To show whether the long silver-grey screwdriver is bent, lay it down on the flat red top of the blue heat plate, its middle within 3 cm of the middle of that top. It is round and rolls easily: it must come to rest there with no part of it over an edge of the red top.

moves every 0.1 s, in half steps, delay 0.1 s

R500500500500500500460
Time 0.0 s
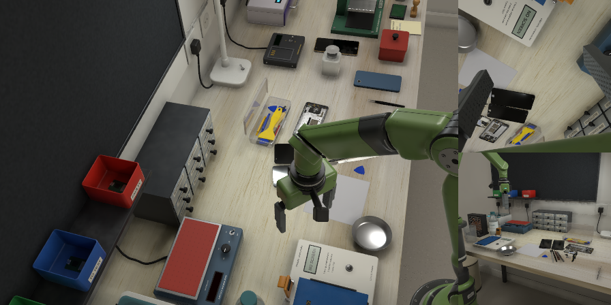C551 R518716374500600500411500454104

R510504517500494500460
R527512542500484500460
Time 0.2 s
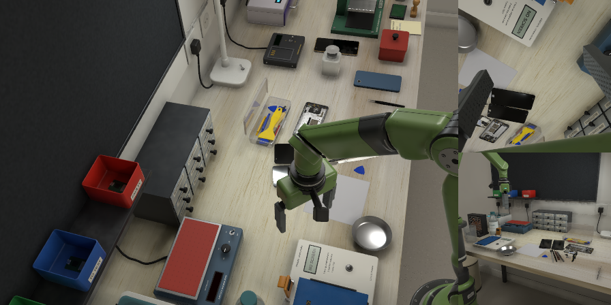C551 R518716374500600500411500454104

R543520566500474500460
R551524579500466500460
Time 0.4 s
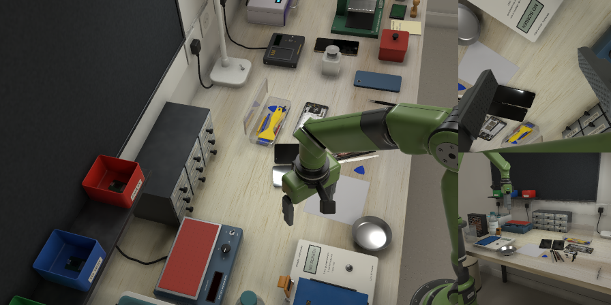C551 R522718379500600500415500447085

R556526588500464500460
R557528590502464499461
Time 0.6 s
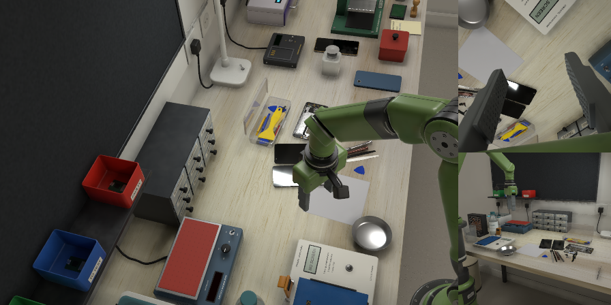C551 R527720388500600499423499437057

R558530591502464499500
R557530590502464499500
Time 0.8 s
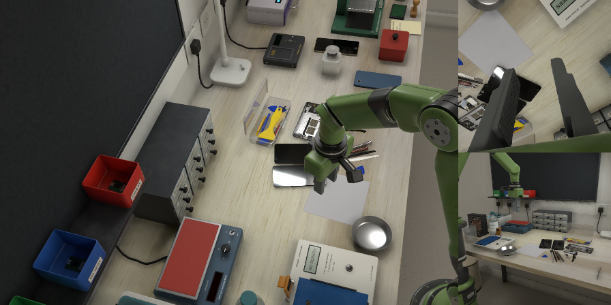C551 R533723398500600500432500427028

R558530589500462500500
R557532590502462499500
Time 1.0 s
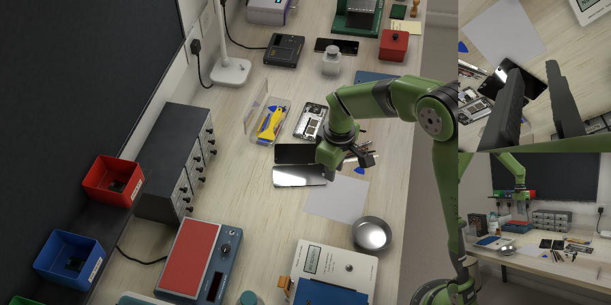C551 R539726407500600500442499419025

R556534588502464499500
R555534586502464499500
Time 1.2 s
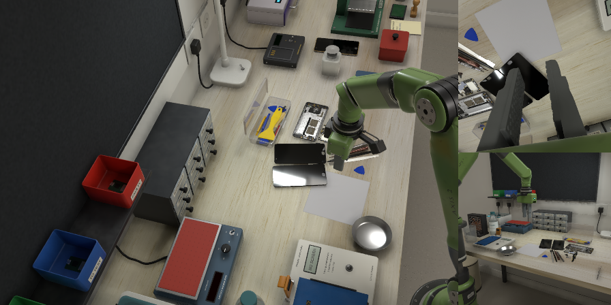C551 R545730417500600500454500411025

R556536588502464499500
R556538588502464499500
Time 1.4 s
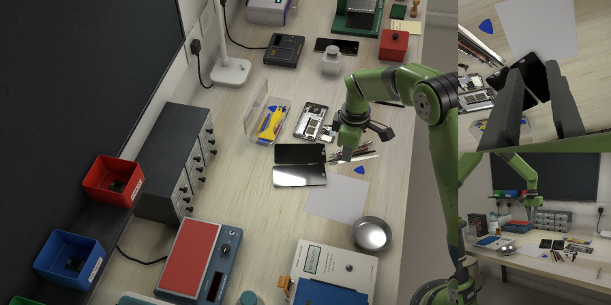C551 R551734426500600500466500406025

R555542586500462500500
R554544585500462500500
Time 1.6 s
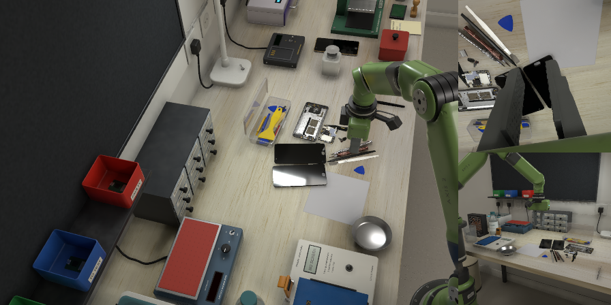C551 R557738435500600499479499402025

R553548583502464499500
R552550581502464499500
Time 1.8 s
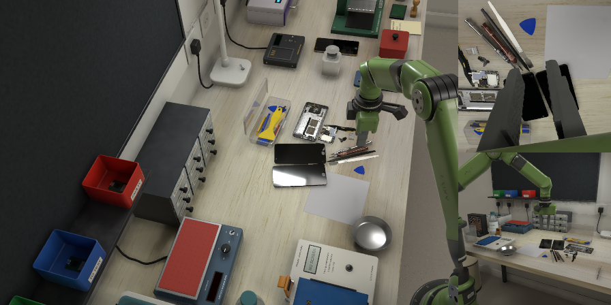C551 R563743444500600499492499400025

R548556579502464499500
R546564575501462502500
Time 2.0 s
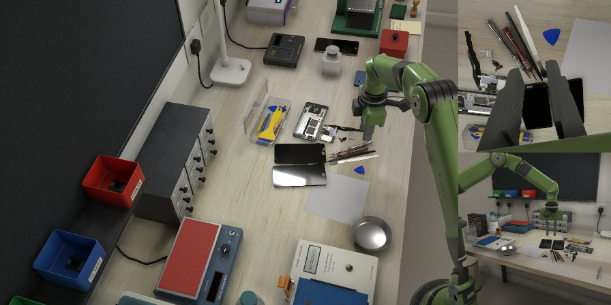C551 R569748453500600499505499400025

R540570565501464502500
R530568547502470499500
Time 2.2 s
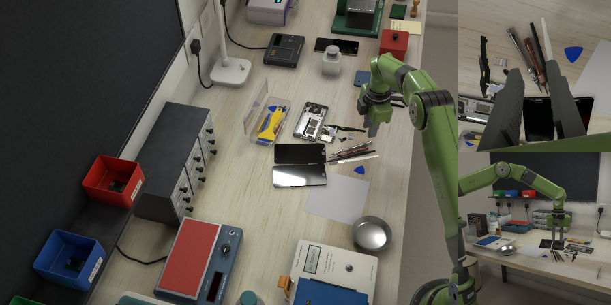C551 R574755460500600499519499402025

R518562531502480499500
R510548517502490499500
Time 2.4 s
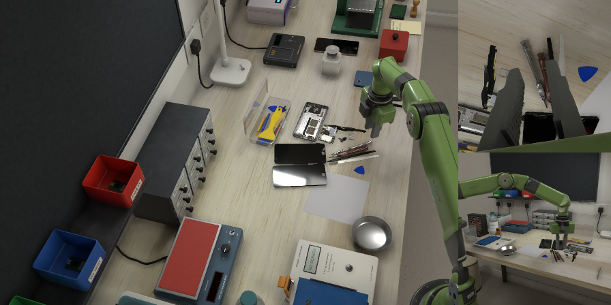C551 R576763465500600499529499404025

R502528508
R499512503
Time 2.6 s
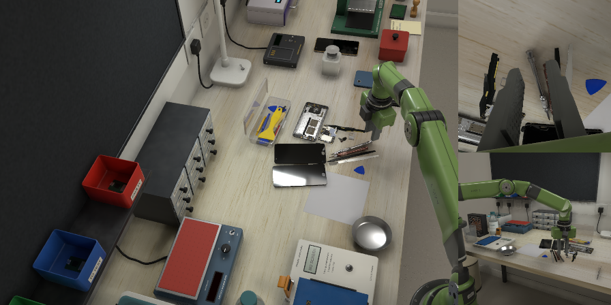C551 R577767466500600500531499405025

hold
R500500500
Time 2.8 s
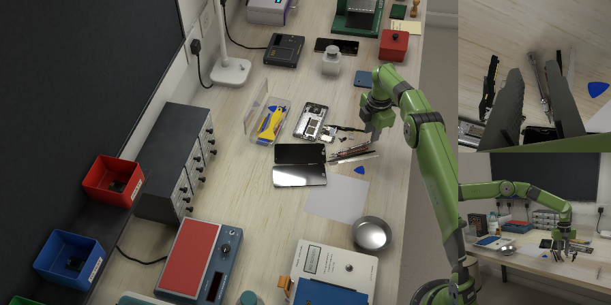C551 R577768466500600500531500405025

R500500500500500500492
R501512502
R503532505
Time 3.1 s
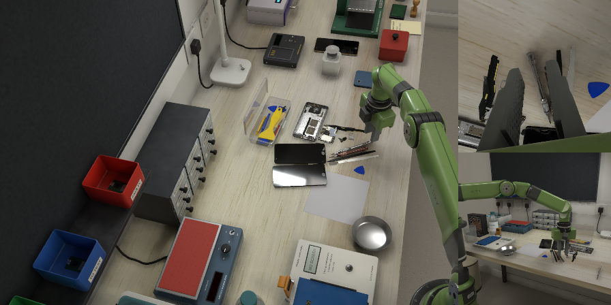C551 R577768466500600500531500405024

R503542505
R502538503500502500500
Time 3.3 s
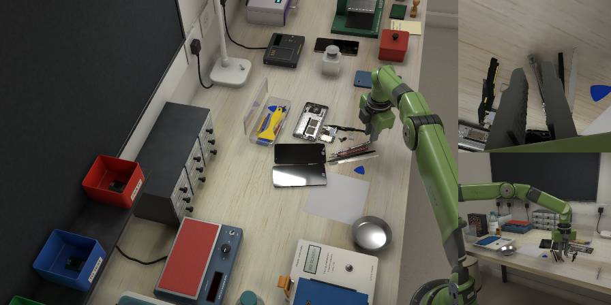C551 R577771467500600500531500405017

R500528500
R500520500
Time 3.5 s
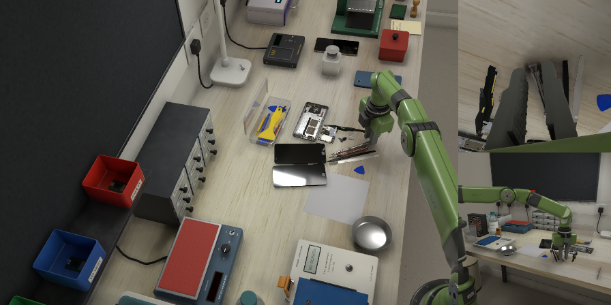C551 R578775467500600500531500405017

R498510501
hold
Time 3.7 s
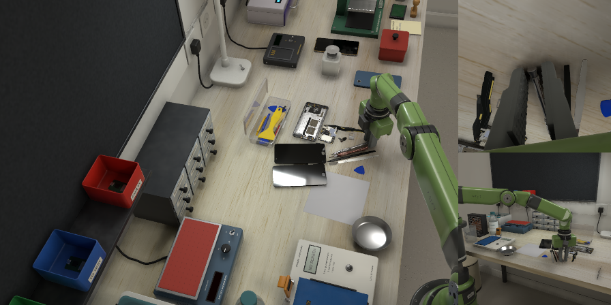C551 R578777467500600500530500405017

R500500500
hold
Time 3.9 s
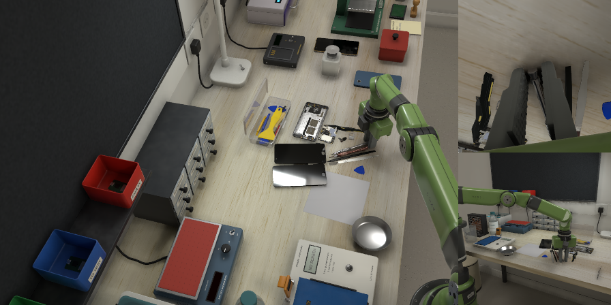C551 R578778467500600500531500405017

R500500500500500500483
hold
R500500500
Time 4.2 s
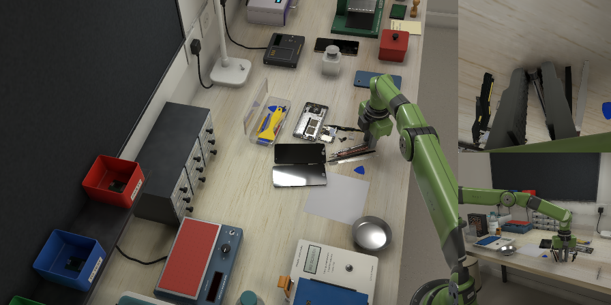C551 R578778467500600500531500405014

hold
hold
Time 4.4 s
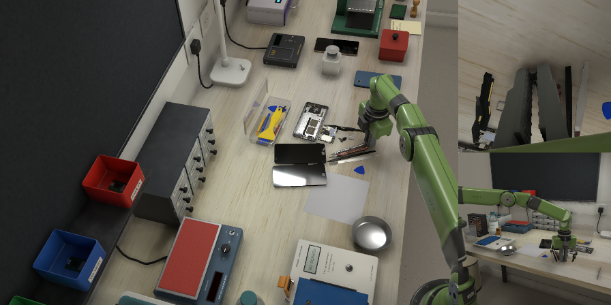C551 R578778467500600500531500405009

R500494500
R500484500
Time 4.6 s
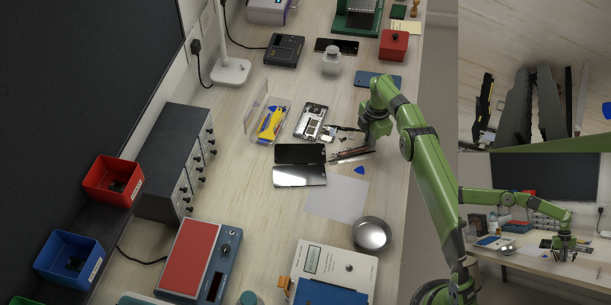C551 R578778467500600500531500405009

R500468500
R500452500
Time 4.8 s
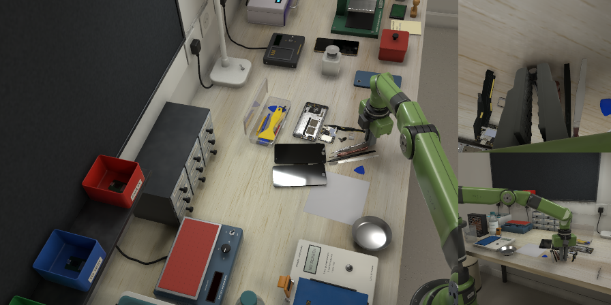C551 R578776467500600500531500405009

R500448500
R500456500
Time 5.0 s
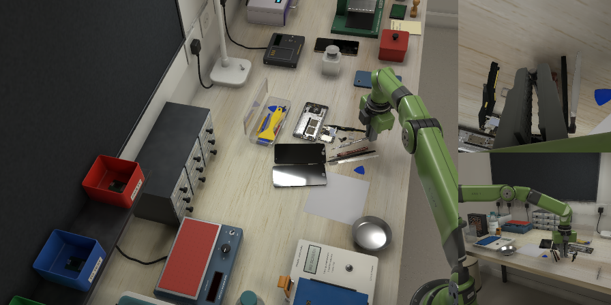C551 R578770467500600500531500405009

R500474500
R500488500
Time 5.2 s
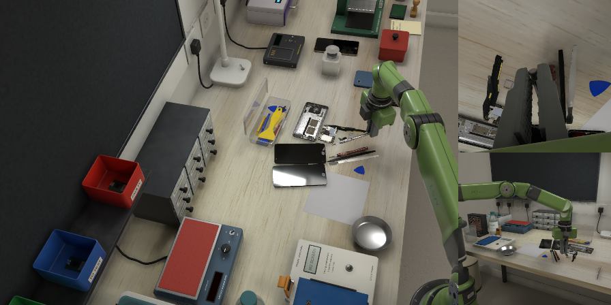C551 R578766467500600500531500405009

hold
hold
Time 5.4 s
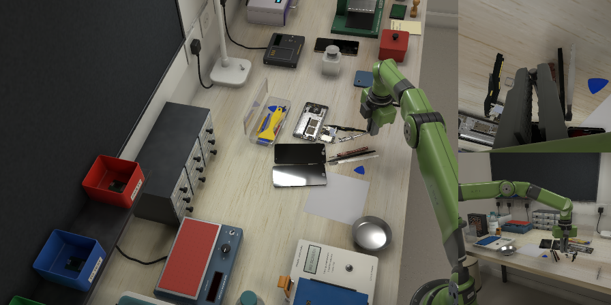C551 R578765467500600500531500405009

R499498498
R488478491500498500500
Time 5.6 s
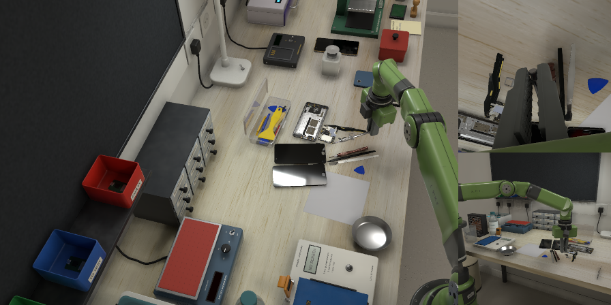C551 R578765467500600500531500405009

R472458484501494502500
R451446471500488500500
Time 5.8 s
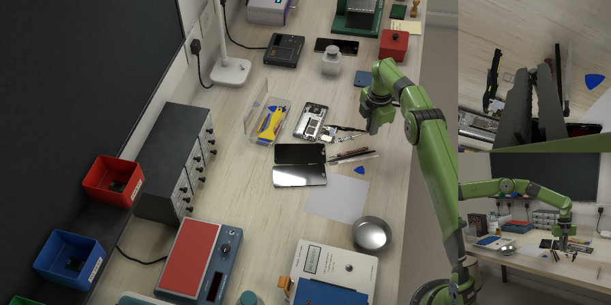C551 R576762466500600500532500405009

R433446456498482501500
R419454448500478500500
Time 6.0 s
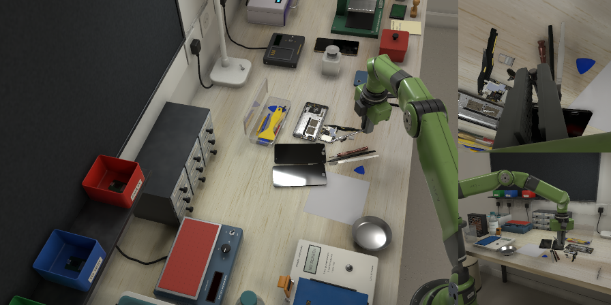C551 R570757462500600500537500407009

R415468445500478500500
R412478444498478501500
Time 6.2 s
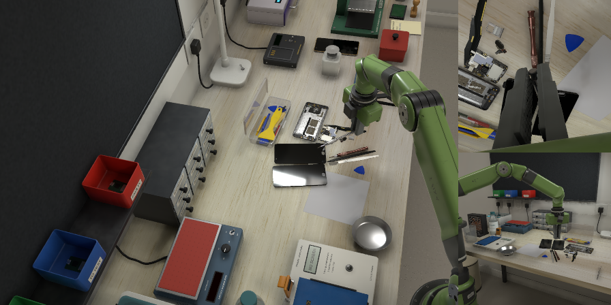C551 R561752457500600501544500410009

R411482443498478501500
R410484441498478501500
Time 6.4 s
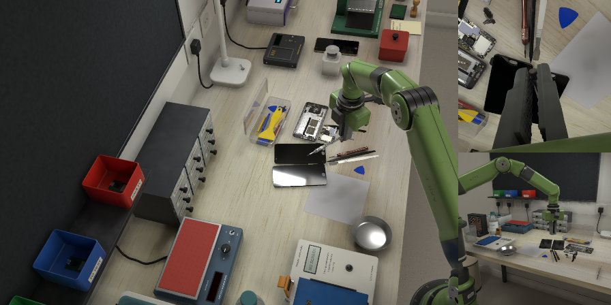C551 R552750451500600500551500414009

R411488443500478500500
R412492444500478500500
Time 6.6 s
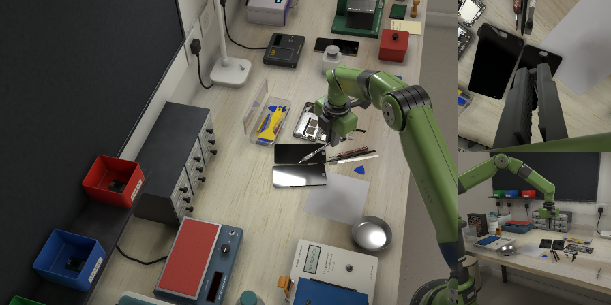C551 R542748444500600500558500419009

R411494443498478501500
R411494443498480501500
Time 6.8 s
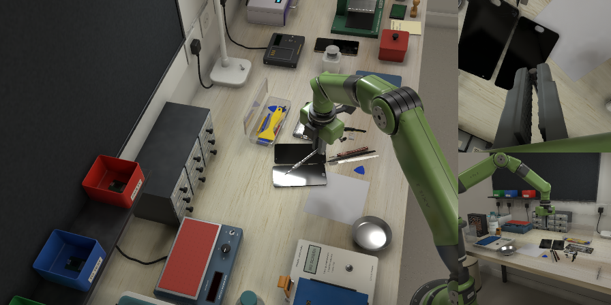C551 R533748439500600500565500424009

R409496442500478500500
R409498442500478500500
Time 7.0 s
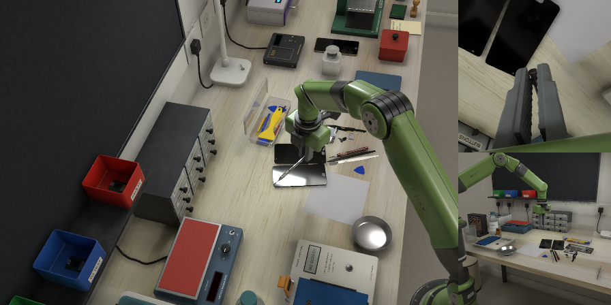C551 R523747432500600500570500429009

R410498444498478501500
R410500444499478503500
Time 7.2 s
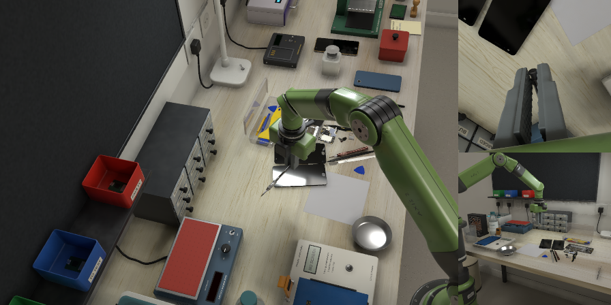C551 R514747426501600500576499435009

R411502443501478502500
R410502441500478500500
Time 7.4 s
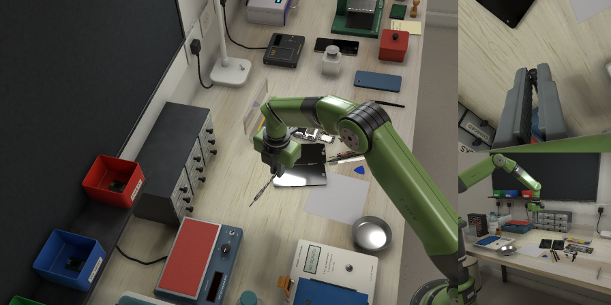C551 R504747420500600500581500442009

R412502444498478501500
R410506444498478501500
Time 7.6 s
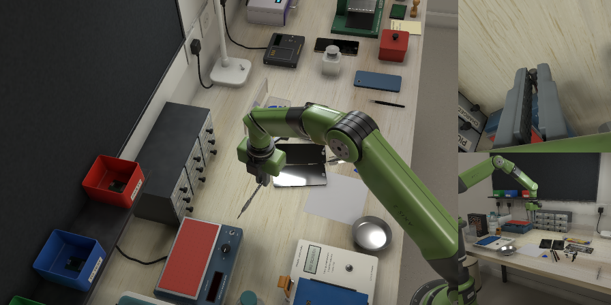C551 R494747414500600500586500448009

R411508443500478500500
R411510443500478500500
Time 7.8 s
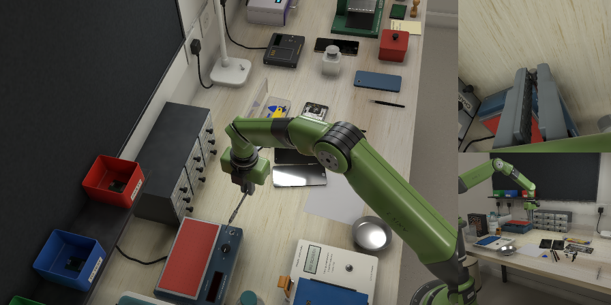C551 R485748408500600500590499456009

R411510443499480503500
R412514444499482503500
